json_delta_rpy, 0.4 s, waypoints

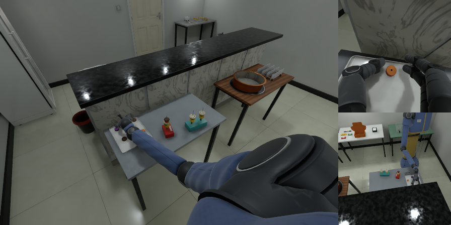R 1046 -313 62, 79 -18 -59, -6 -97 22, 47, tips 0 -36 176, 15 35 178, -15 33 178. Base. Head -38 42. Camera 123 -57 955, 58 -46 -67, -62 -78 0

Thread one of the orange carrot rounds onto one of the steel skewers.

{"arm": {"position": {"x": -2.3, "y": 0.4, "z": -30.0}, "grip": 0.26, "thumb": {"thumb_x": 0.0, "thumb_y": 5.1, "thumb_z": 0.0}, "index": {"index_x": 0.0, "index_y": -4.5, "index_z": 0.0}, "middle": {"middle_x": 0.0, "middle_y": -4.6, "middle_z": 0.0}}}
